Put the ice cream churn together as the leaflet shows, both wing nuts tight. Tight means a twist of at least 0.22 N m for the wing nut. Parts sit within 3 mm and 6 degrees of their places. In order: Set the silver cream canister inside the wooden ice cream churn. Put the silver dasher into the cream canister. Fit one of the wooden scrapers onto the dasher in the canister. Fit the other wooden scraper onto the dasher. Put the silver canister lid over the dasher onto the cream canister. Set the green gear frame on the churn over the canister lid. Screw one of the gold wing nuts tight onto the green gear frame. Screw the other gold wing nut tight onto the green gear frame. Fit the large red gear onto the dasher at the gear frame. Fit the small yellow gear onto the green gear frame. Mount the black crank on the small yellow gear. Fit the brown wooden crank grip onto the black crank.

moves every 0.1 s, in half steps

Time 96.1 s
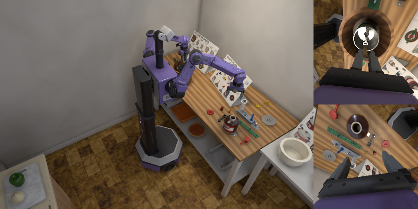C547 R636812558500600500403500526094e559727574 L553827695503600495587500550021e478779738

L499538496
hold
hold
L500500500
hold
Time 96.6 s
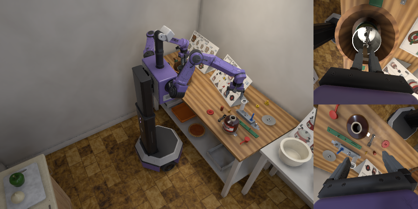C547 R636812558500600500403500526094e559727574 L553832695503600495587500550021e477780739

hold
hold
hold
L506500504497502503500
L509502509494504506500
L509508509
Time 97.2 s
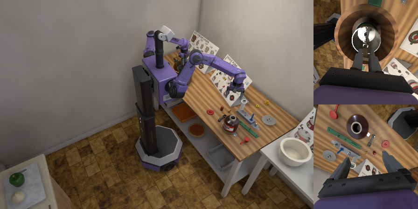C547 R636812558500600500403500526094e559727574 L553832695502600493587502549021e478780739

L506514504497502505500
L502516499
L499516498
hold
L500506500
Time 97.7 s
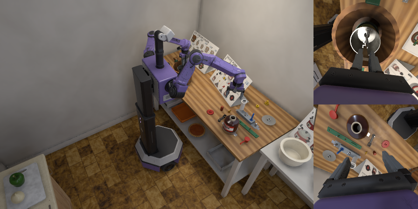C547 R636812558500600500403500526094e559727574 L554835696499600492588504548021e480781739

hold
hold
hold
L499520498
L499540496
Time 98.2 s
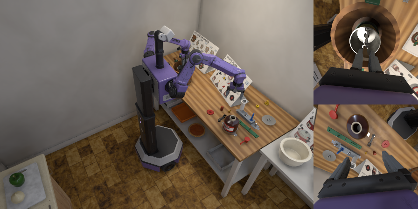C547 R636812558500600500403500526094e559727574 L554836696499600492587504548021e480781739

L498556494e501528504
L501558496e501528504
L501556496
L501550496
L499542496
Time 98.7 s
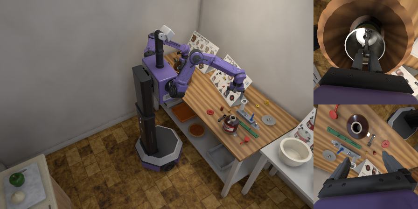C547 R636813558500600500403500526094e559727574 L554848695499600492587505548021e481786739

L499534496
L499530498
L499526498
L499520498
hold
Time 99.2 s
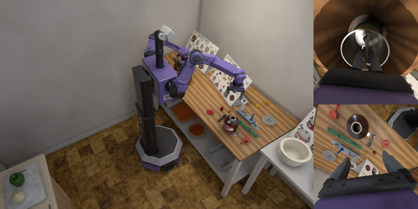C547 R636812558500600500403500526094e559727574 L554854694500600492588504548021e481788739

hold
hold
L499500498504500501500
L500500494510500499500
L499500490515500499500
L499500490515500499500
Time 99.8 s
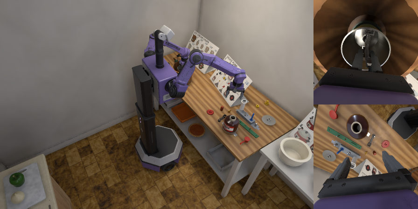C547 R636812558500600500403500526094e559727574 L554854693500600496588502548021e483787739

L499500492
hold
hold
hold
hold
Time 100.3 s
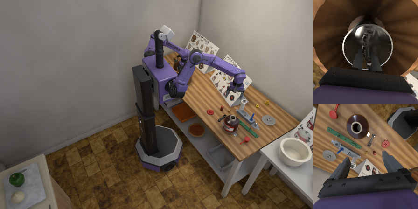C547 R636812558500600500403500526094e559727574 L554854692500600500587500548021e485787739

L500500500500500500510
L500500500500500500504
L500484500
L500452500
L500414500
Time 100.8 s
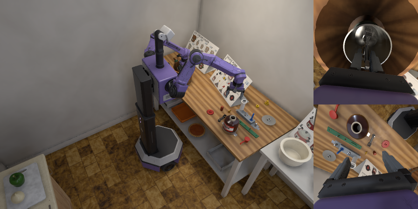C547 R636812558500600500403500526094e559727574 L554851693500600500588500548025e485786739

L501382497e496456495
L503374509500500500517e492456494
L507382534e486466496
L508410567
L504454602
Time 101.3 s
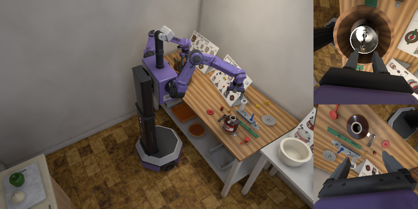C547 R636812558500600500403500526094e559727574 L555828697500600500588499548042e482778738

L502492626
L498516640
L498522644
L498522644
L498522644502498499500e475524502
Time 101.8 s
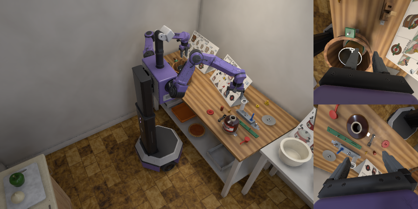C547 R636812558500600500403500526094e559727574 L555829725500600499588500548042e472781739

L499524642
L506534639
L521546632
L529550606
L524536566
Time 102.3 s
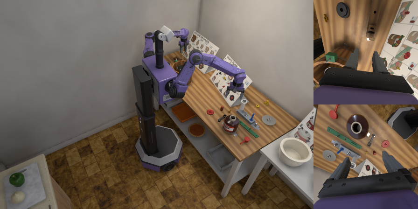C547 R636812558500600500403500526094e559727574 L557836753500600499587501549042e474785739

hold
L504504507
hold
hold
hold
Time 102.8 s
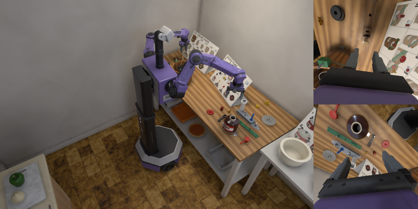C547 R636812558500600500403500526094e559727574 L558838756500600500587500549042e476785739

hold
hold
L500534500497500499500
L498566501
L497588503496500499500
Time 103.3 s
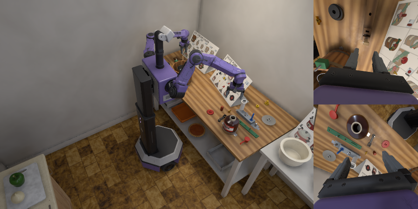C547 R636812558500600500403500526094e559727574 L558843756501600499587500549042e476786739

L499582503
L500562500
L499542498499500498500e499516503
L499522498e498512501
Le498508501
